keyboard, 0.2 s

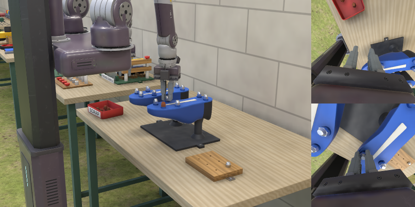R 42 451 1532, 0 100 0, 96 0 -26, 16. L -137 408 1761, 0 100 -1, 100 0 6, 30. Base. Camera 641, 0 30 95, 100 1 0

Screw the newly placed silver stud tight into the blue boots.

R> z10
